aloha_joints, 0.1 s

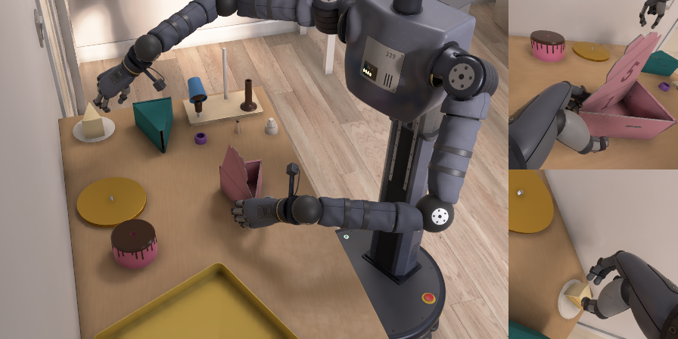R joints 74 67 -77 81 49 -64 19, 604 -555 1022, -10 -43 -90, 99 -11 -5, 29, tips 15 24 125, 24 69 125, 6 69 125, -10 40 66, -21 39 60. L joints 32 18 -47 86 74 -50 16, 493 -78 899, -40 -65 -64, -85 52 0, 59, tips 15 -10 125, 21 -84 125, 4 -83 126, -13 -84 122, -28 -86 109. Torso joints 759. Base. Camera 1342 892 2167, -49 -56 -66, -75 66 0
[0.556, 0.312, -0.818, 1.497, 1.292, -0.871, 0.274, 0.61, 0.015, -0.010, 0.125, 0.021, -0.084, 0.125, 0.004, -0.083, 0.126, -0.013, -0.084, 0.122, -0.028, -0.086, 0.109, 1.299, 1.172, -1.346, 1.408, 0.849, -1.111, 0.338, 0.31, 0.015, 0.024, 0.125, 0.024, 0.069, 0.125, 0.006, 0.069, 0.125, -0.010, 0.040, 0.066, -0.021, 0.039, 0.060, 0.759, 0.000, 0.000, 0.000]

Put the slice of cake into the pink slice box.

[0.575, 0.274, -0.834, 1.464, 1.294, -0.881, 0.258, 0.61, 0.015, -0.010, 0.125, 0.022, -0.084, 0.125, 0.004, -0.084, 0.125, -0.013, -0.084, 0.122, -0.028, -0.086, 0.109, 1.286, 1.220, -1.340, 1.425, 0.858, -1.112, 0.338, 0.30, 0.015, 0.025, 0.125, 0.024, 0.069, 0.125, 0.006, 0.069, 0.125, -0.010, 0.040, 0.066, -0.021, 0.039, 0.060, 0.759, 0.000, 0.000, 0.024]
